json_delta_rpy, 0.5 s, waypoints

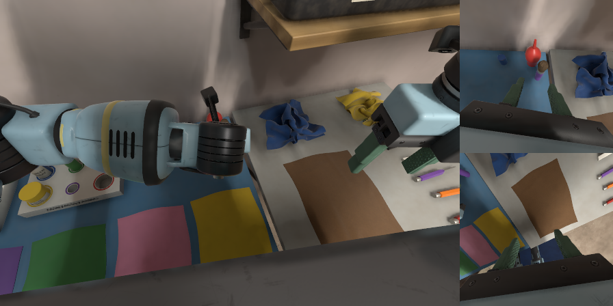R 314 -250 232, 2 0 -100, -15 -99 0, 70. L 511 -32 89, 69 -5 -73, -10 -99 -2, 49. Base. Head -8 56. Camera 198 -10 478, 55 -8 -83, -14 -99 0

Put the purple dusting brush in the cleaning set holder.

{"right": {"position": {"x": 0.0, "y": 0.1, "z": 0.0}}, "left": {"position": {"x": 28.1, "y": -11.1, "z": -31.0}, "rotation": {"roll": -0.2, "pitch": -1.6, "yaw": -1.0}}, "base": {"forward": 0.0, "left": 0.1, "turn_left": 0.0}, "head": {"pan": -0.1, "tilt": -0.1}}
